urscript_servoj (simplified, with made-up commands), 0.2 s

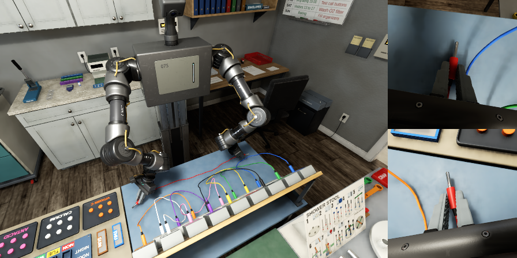R joints 63 15 -136 96 -80 -47 76, 375 -332 37, 26 -52 -81, -88 -47 2, 13. L joints 61 12 -140 97 -81 -34 103, 294 354 29, 3 61 -79, 100 -7 -2, 12. Torso joints 929. Base. Camera 952 -230 944, -72 27 -64, 36 93 -1
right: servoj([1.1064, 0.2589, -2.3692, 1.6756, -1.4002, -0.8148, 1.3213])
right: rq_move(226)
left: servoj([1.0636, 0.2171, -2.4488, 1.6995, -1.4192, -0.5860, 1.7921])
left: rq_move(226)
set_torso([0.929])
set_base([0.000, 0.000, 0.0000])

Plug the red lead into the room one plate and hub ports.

right: servoj([1.2126, 0.3396, -2.3276, 1.8468, -1.3060, -0.7618, 1.1614])
right: rq_move(254)
left: servoj([1.1330, 0.3116, -2.4332, 1.8224, -1.3220, -0.6279, 1.6191])
left: rq_move(255)
set_base([0.000, 0.000, -0.0001])
